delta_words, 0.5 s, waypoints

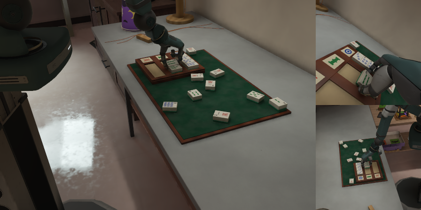R 29 491 1095, -6 98 17, 94 0 35, 26, tips 15 18 124, 15 74 125, 7 45 63. Base. Camera 1412, -3 53 85, 100 6 0

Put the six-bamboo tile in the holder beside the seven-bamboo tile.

R left 1 down 4 near 1 tipaway 0 close 15t501509499i501492499m500500500 B500500500
